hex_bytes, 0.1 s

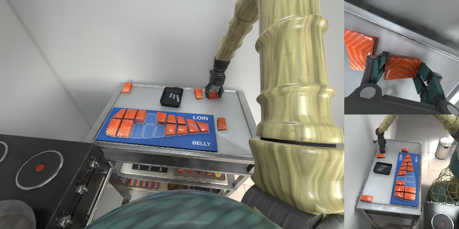R 271 592 754, 0 100 0, 100 0 -3, 73. Base. Head -23 46. Camera 617, 0 72 69, 100 0 0

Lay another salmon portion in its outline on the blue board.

7FB7EF73D8008008005FB800800800800800
